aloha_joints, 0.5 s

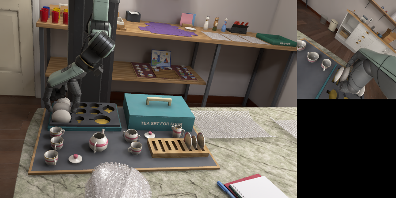R joints 8 14 89 -38 -100 80, 557 -194 77, 0 0 -100, -12 -99 0, 37, tips 20 17 148, 19 93 150, 8 54 76, -14 52 67. Torso joints 694. Base. Camera 1435 -238 557, -84 34 -43, 31 94 14
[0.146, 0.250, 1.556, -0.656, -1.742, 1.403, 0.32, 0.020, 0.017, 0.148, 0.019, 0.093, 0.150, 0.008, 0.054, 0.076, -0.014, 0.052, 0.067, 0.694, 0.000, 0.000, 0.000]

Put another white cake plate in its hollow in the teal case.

[0.145, 0.231, 1.557, -0.654, -1.707, 1.420, 0.19, 0.020, 0.028, 0.147, 0.020, 0.084, 0.149, 0.008, 0.053, 0.076, -0.014, 0.051, 0.068, 0.694, 0.000, 0.000, 0.000]
